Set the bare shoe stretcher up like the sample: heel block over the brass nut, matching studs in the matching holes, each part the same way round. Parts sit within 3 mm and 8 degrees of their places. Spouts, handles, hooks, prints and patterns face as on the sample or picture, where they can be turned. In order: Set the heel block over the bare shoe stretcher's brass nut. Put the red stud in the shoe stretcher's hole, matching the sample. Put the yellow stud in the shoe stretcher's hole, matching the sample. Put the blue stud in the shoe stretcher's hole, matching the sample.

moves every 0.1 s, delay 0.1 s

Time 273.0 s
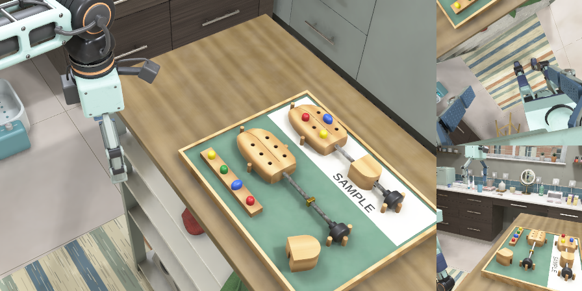C548 R452680409501600501532500405138e388609348

hold
B505502500
B516507500
B531514500
B542519500
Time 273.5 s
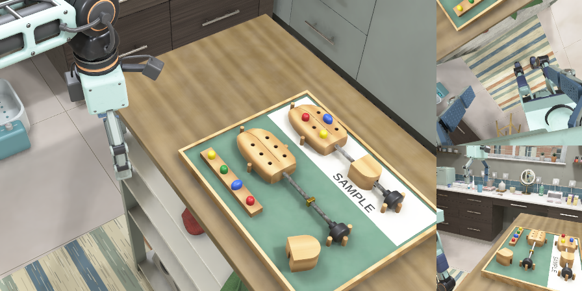C548 R457680414501600501532501405138e393609352

B547522500
B545521500
B537517499
B524510499
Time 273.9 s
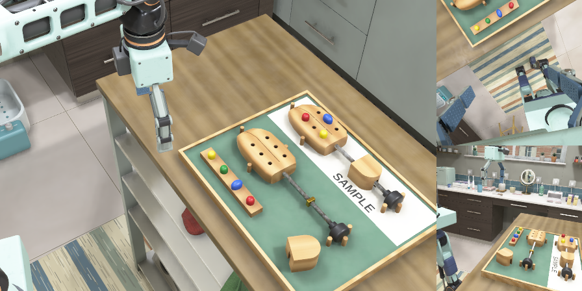C548 R473680429500600501532500405138e409609367

hold
hold
hold
hold
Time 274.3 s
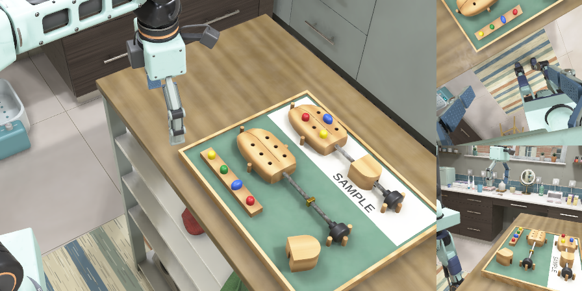C548 R474680430501600501532501405138e410609368

hold
hold
R506503496500501500460
R515507492500501500460
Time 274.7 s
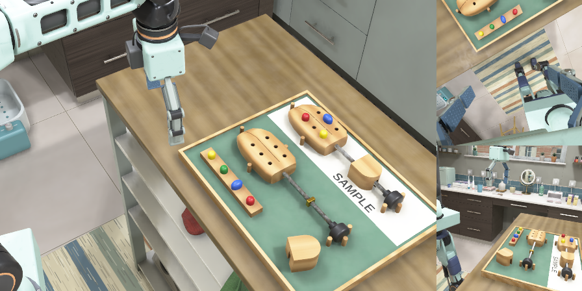C548 R475681429501600501532500405138e411609369

R525511487500502500460
R531514483500503500460
R537517481500503500460
R542519478500503500464
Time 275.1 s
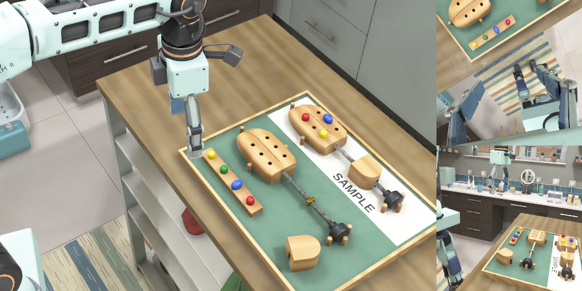C548 R488687422500600501529501404091e416610371

R543521477500503500500
R543522477500503500500
R543522478500504499500
R542523478500504499500
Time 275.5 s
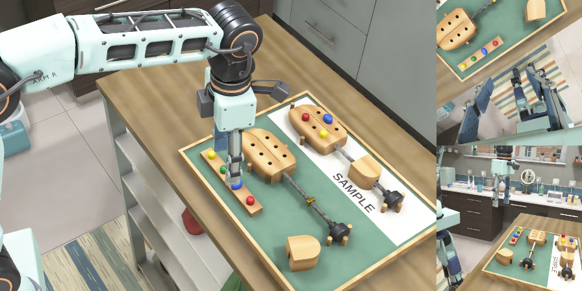C548 R507696412500600501524501403069e428613376

R541524478500503499500
R541526478500503499500
R541528479500503499500
R539530479500503499500
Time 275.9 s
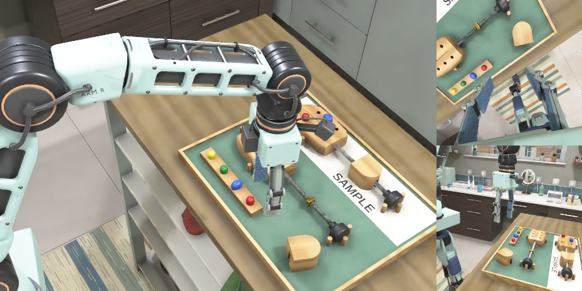C548 R525707402500600500519501402069e442619379

R535532481500503499500
R531533484500503499500
R523531488
R514528493500501499500
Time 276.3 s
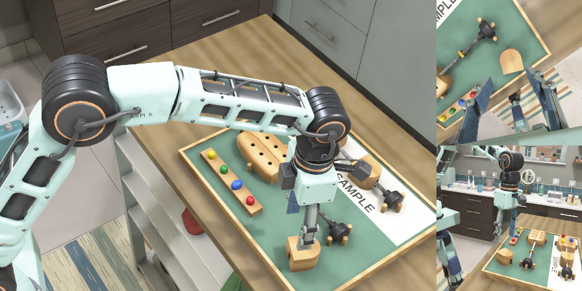C548 R538721395500600500515500401069e455627380

R506520497
R501513500
R500505500
hold
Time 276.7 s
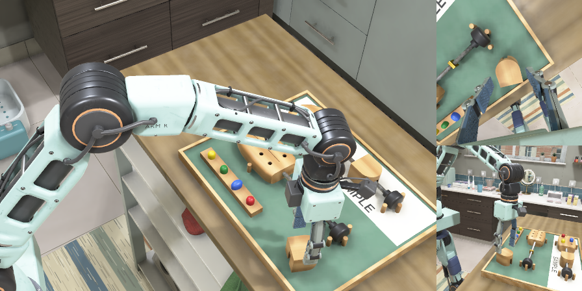C548 R540728394501600500515500401069e457629381

R500500500
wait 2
R499504501
R498509501
R498514501
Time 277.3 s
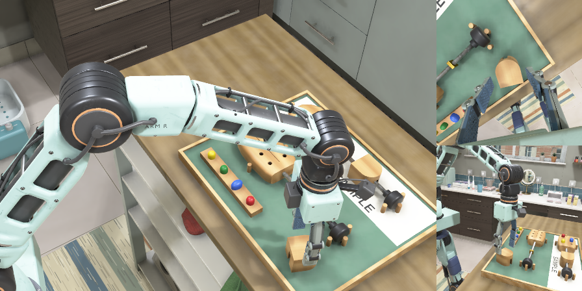C548 R539729394501600500515500401069e457629381

R499516500
R499514500
R499510500500500500460
R500505500500500500460
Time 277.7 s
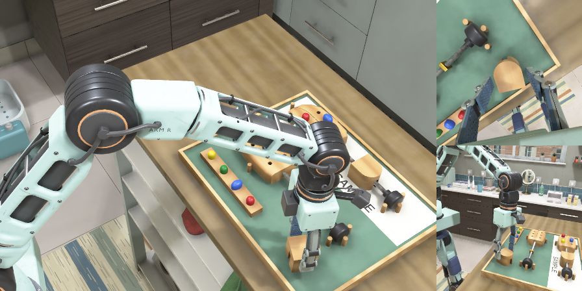C548 R539735394501600500515500401068e459630381

R500501500500500500460
R500500500500500500460
R500499500500500500490
R500500500500500500490
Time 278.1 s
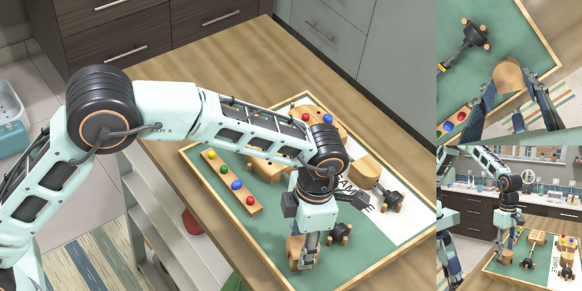C548 R539736394501600500515500401052e459631382

R500498499500500500490
R500493499
R501486501500502500500
R503478508500509500500
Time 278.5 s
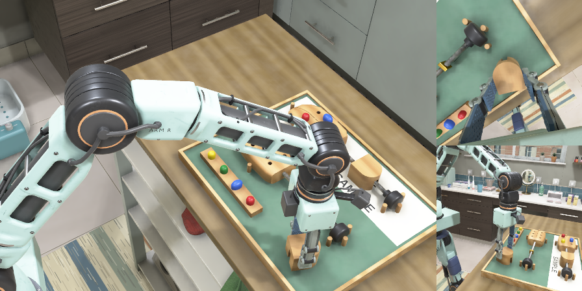C548 R539733394501600500514500401051e458630381

R504474517499517500500
R507478527499526500500
R509486532500533500500
R510493535500537500500
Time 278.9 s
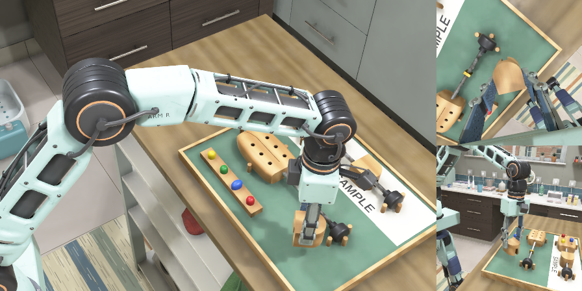C548 R542723405501600500477500403051e458632387

R510496536500537500500
R510499536500536499500
R509501533500534499500
R507503527500529500500
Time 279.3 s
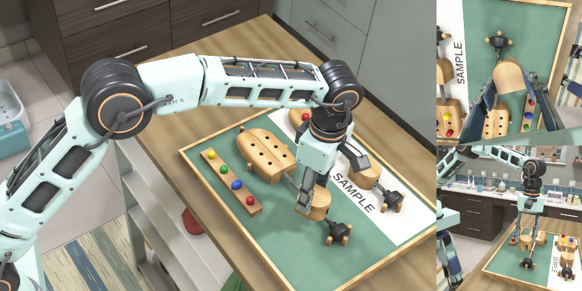C548 R546723420501600499431500428051e462640397

R506505521501522500500
R504508512501514499500
R501508505500506499500
R500505501
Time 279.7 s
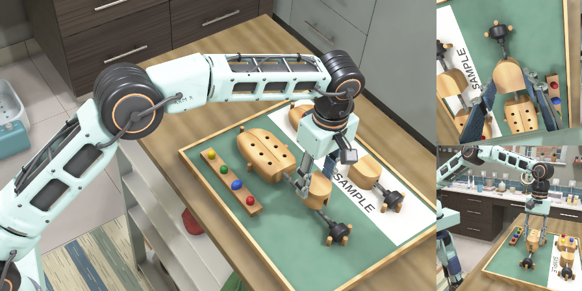C548 R548726426501600500416501446051e464644400

R500501500500500500500
hold
hold
R500500500
hold
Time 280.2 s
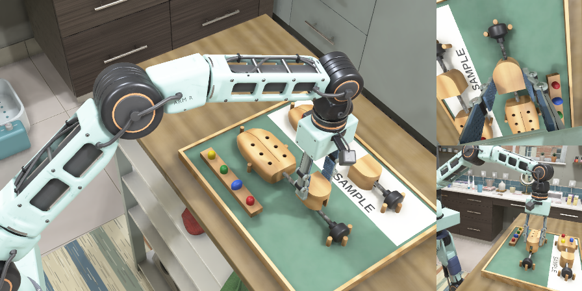C548 R548726426501600500416501446051e464645400

R500503500
R500505499
R500506499
R500505500501500500500
R500505500
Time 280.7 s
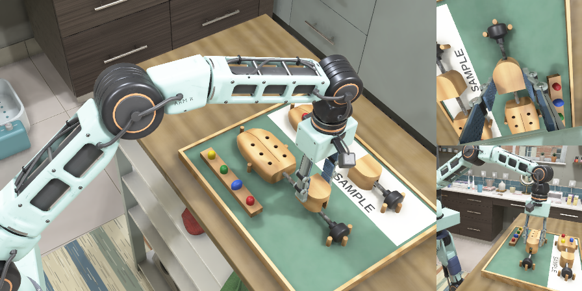C548 R548728426501600500416501446051e464645400

R500505500
hold
hold
R500500500
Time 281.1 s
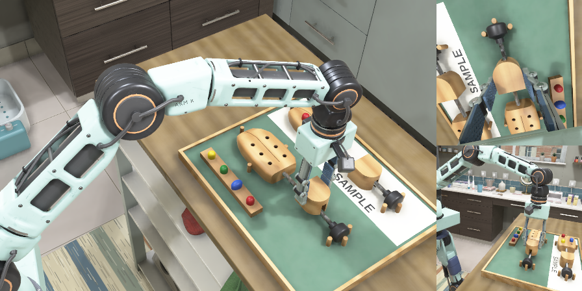C548 R548730426501600501416501446051e464645400

hold
R500501500
R500504500
R500508500
R500511500
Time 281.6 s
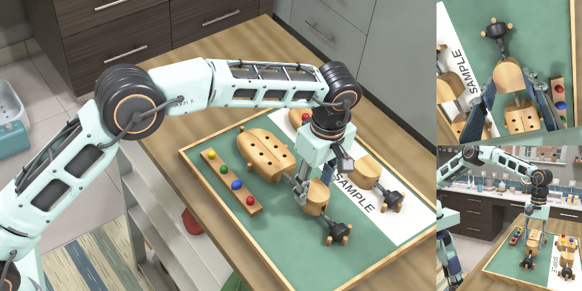C548 R548732426501600501416501446051e464645401

R500511500
R500509500
R500507500500500500513
R500504500
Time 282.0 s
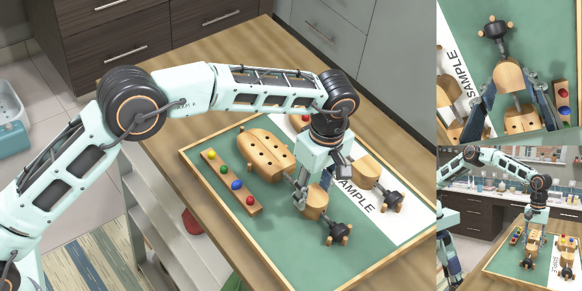C548 R548736426501600501416501446054e465646401

hold
hold
R500499500
R500494500
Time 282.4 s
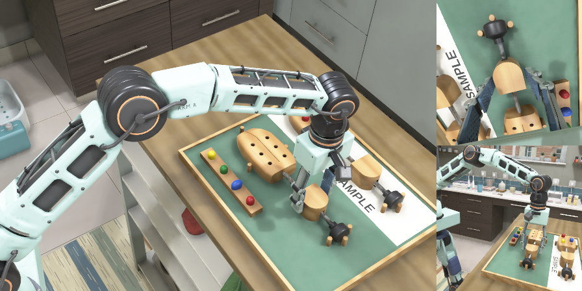C548 R548736426501600501416501446065e465647401

R500488500
R500483500
R498482500500500500464
R489485500
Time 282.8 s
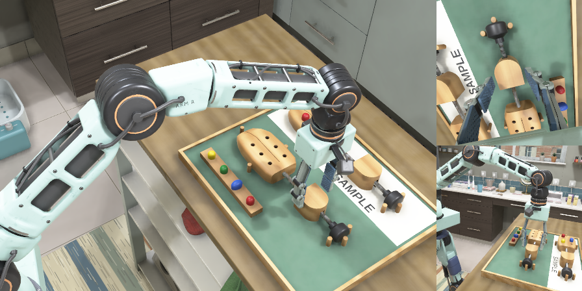C548 R548730426501600501416501446064e464645400

R477490500
R464494501
R455497501
R452500501e463472499
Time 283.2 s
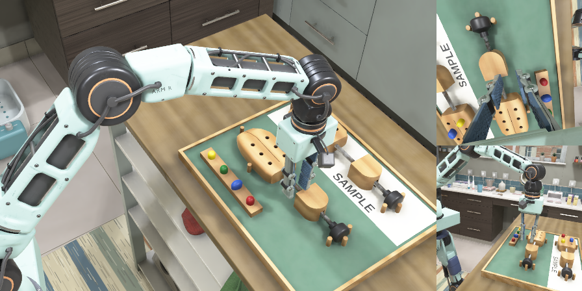C548 R533727426501600501416502446029e452633399

R455503500
R464507501
R473510500
R485511500
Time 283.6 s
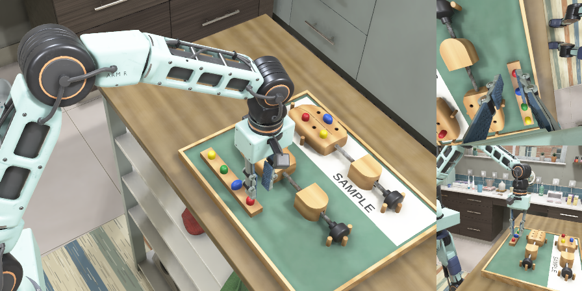C548 R517729427501600501416502446029e440625398

R495509500
R500505500
hold
R500500500
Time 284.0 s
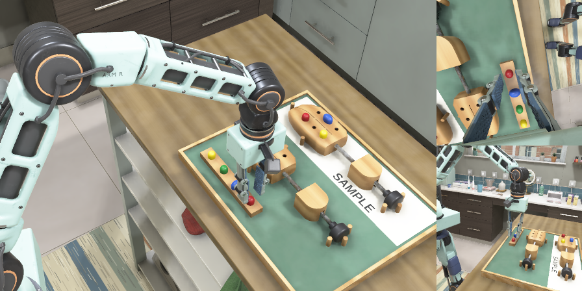C548 R516732427501600501416501446029e440625398

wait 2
R500503500
R500507500
R500511500
R500512500
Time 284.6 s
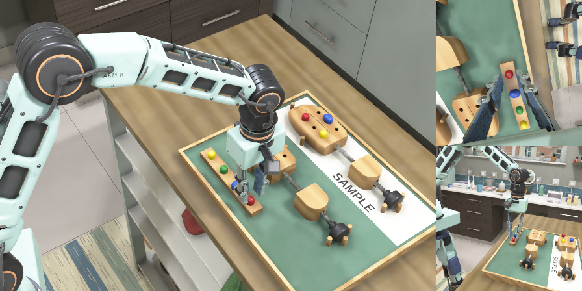C548 R516734427501600501416501446029e441626399

R500510500
R500507500
hold
hold
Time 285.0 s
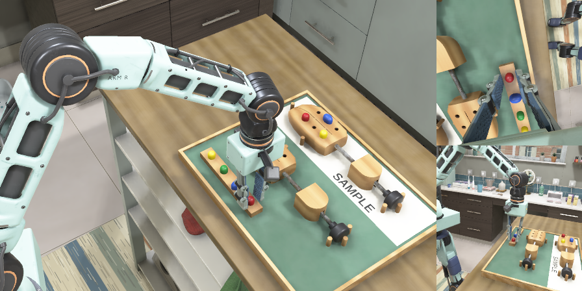C548 R516738427501600501416501446029e442627400

R500500500500500500472
hold
hold
hold
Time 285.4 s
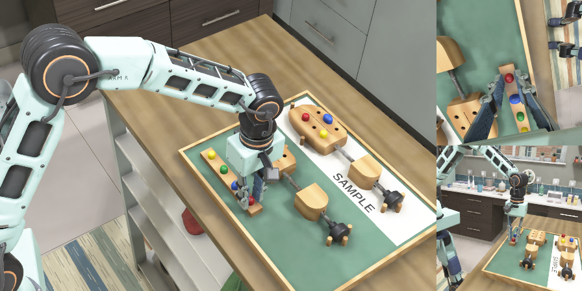C548 R516738427501600501416501446018e442627400

hold
hold
R500499500
R500494500
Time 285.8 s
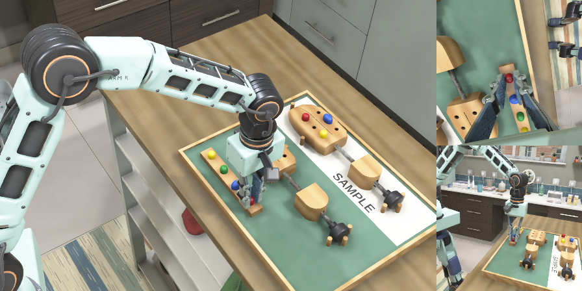C548 R516738427501600501416501446016e442627400

R500488500
R500482500
R500477503
R501476515
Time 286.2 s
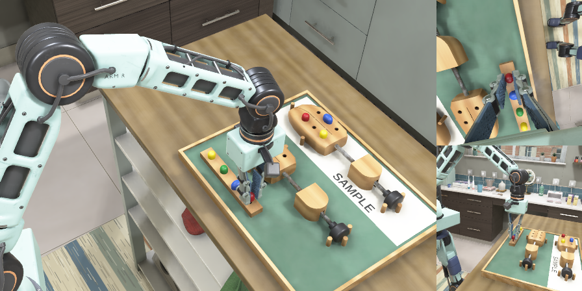C548 R516732427501600501416501446016e440625398

R502477530
R503484543
R503491549
R503497549
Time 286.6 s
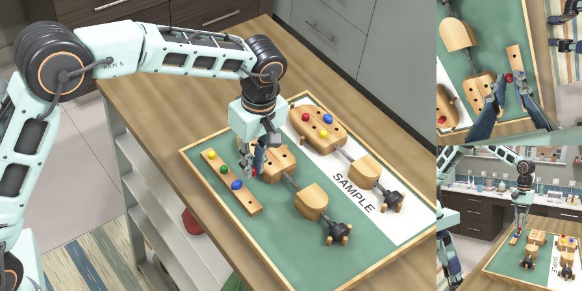C548 R517723441501600500416501446016e442629405

R503500546
R503504538
R502507529
R501508517
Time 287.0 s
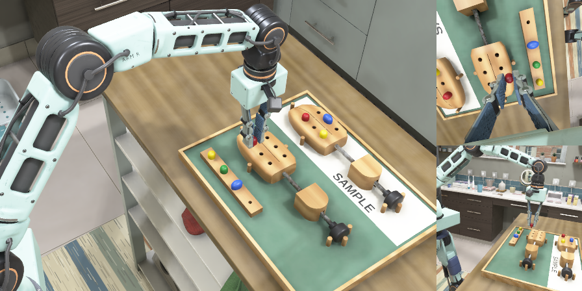C548 R518724459500600500416500446016e446638413

R501507507
R500505502
R500502500
hold
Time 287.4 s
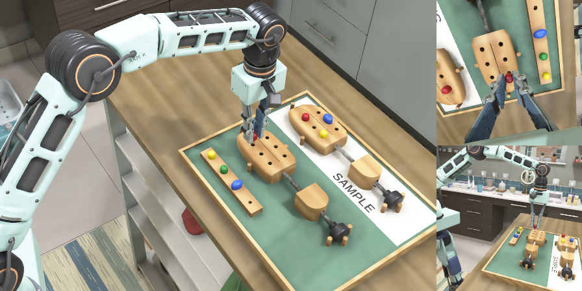C548 R519726462501600501416501446016e446639414

hold
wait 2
R500503500
R500506500
R500507500
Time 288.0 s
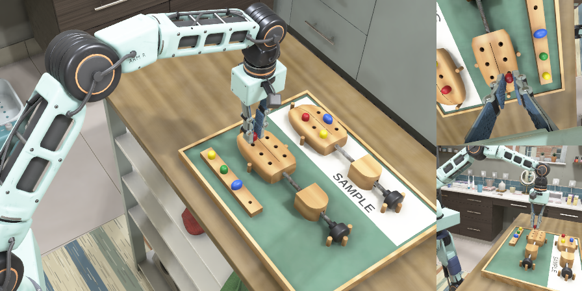C548 R519727462501600501416501446016e446640414

R500506500
R500507500
R500508500
R500509500
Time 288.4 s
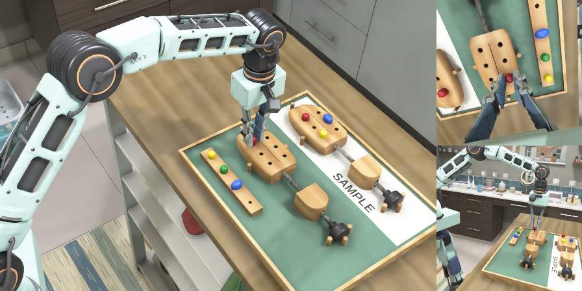C548 R519730462501600501416501446016e447640415

R500511500
R500511500
R500512500
R500514500
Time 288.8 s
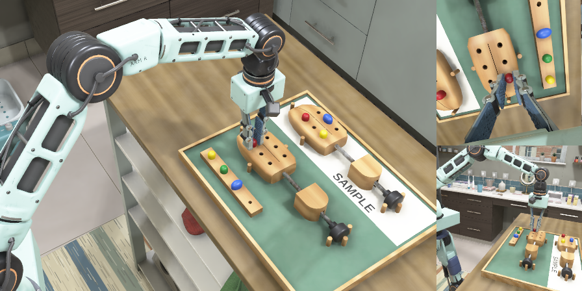C548 R519731462501600501416502446016e447641415

R500516500
hold
hold
R500509500
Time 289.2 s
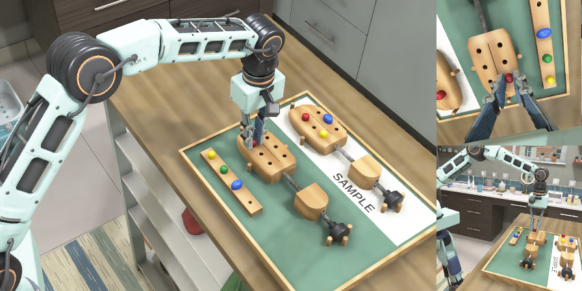C548 R519731462501600501416502446016e447641415

R500502500499501501512
R500501500
R500501500500500500500
hold
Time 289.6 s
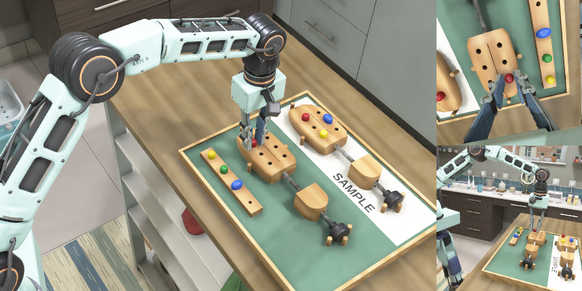C548 R519732462500600500416501446028e447641415

R500499500
R500494500
R500489500
R501485500
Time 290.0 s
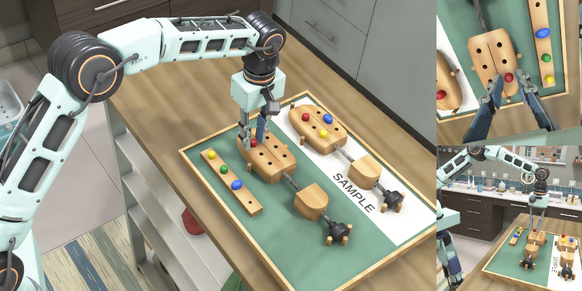C548 R519729462501600501416501446028e447640414

R498485499
R482489497
R465495495
R457500494
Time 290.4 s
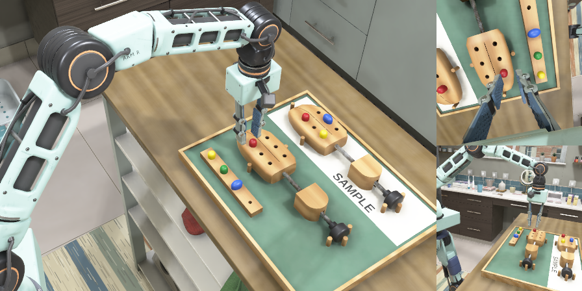C548 R511725461501600501416501446028e441634412

R457505493
R466511494
R477515496
R489515498
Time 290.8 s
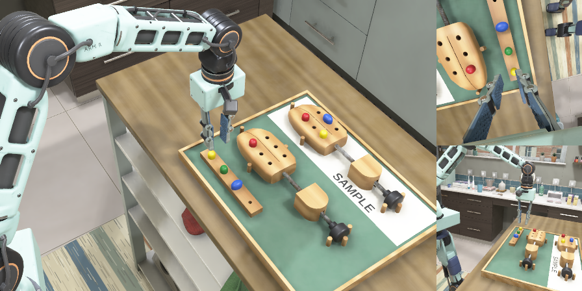C548 R497729459501600501416501446028e431627408

R496511500
hold
hold
R501500500
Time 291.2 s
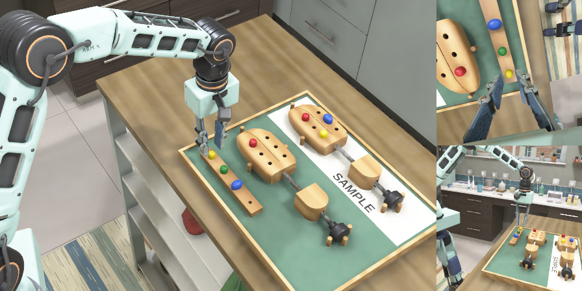C548 R495732459501600501416501446028e431627409

hold
R500501500
R500504500
R500507500
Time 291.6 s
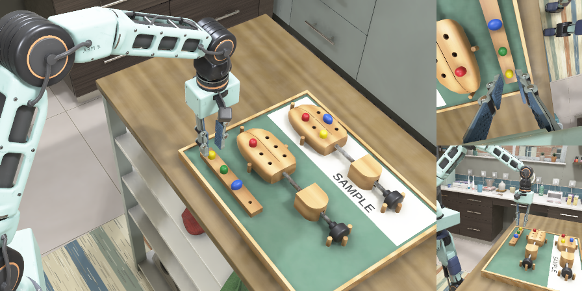C548 R496732459501600501416501446029e431627409

R500511500
R500512500
R500510500
R500507500500500499472
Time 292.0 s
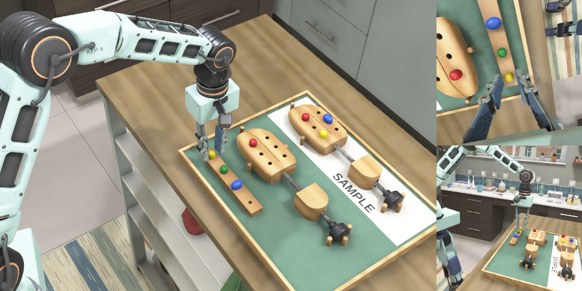C548 R496737459500600501416501446028e432629410

hold
hold
hold
hold
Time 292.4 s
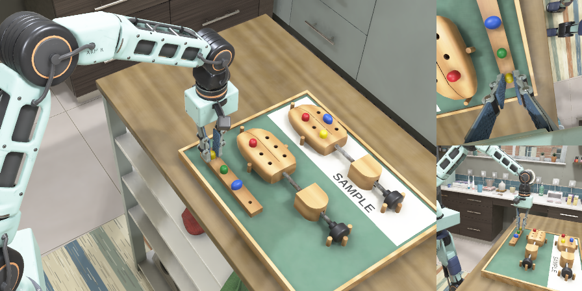C548 R496738459501600501416501446017e432629410

hold
R500499500
R500494500
R500487500
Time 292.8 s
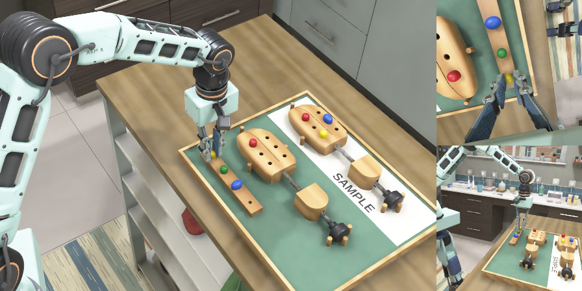C548 R496737459501600501416501446016e432628410

R500480500
R502478499500497501500
R510478497500486501500
R520481494500473500500
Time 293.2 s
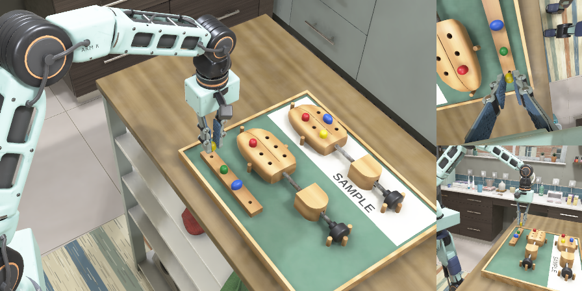C548 R497728458501600501421501439016e432626407

R526486493500465500500
R527491492500462500500
R528495492500461500500
R528497491500460500500
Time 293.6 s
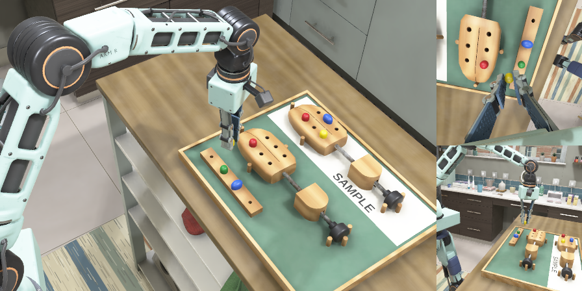C548 R509723454501600501465501406016e440629404

R527499492500460500500
R528500492500461500500
R526501492500463500500
R524502492500465500500
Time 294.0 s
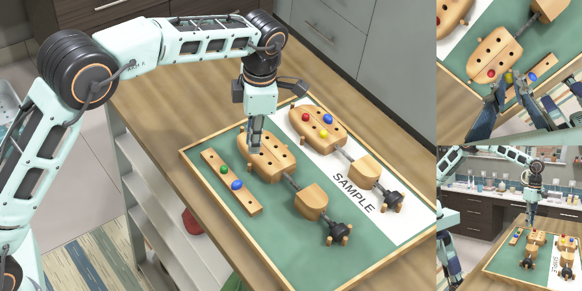C548 R521723451500600500522500402016e450633402

R519504494501472500500
R515505496501478499500
R510507498500487499500
R504507499500494500500
